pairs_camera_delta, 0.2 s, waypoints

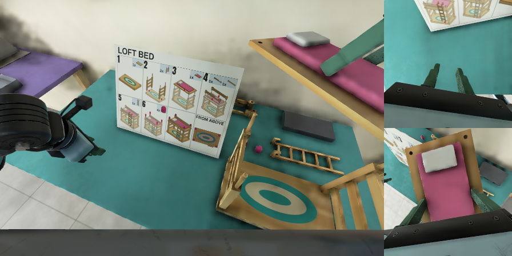R 255 -103 240, -24 33 91, 91 -24 33, 108. L -281 52 448, -3 29 96, 75 63 -17, 40. Base. Head 0 53. Camera 505, 0 -60 -80

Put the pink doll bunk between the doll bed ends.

R: position x=-12 y=-2 z=+4 rotation rx=+2.0 ry=-7.8 rz=-12.9 grip=-10 | L: position x=+0 y=+0 z=+0 | base forward=+0 left=+0 turn_left=+0.0 | head pan=+0.1 tilt=+0.0
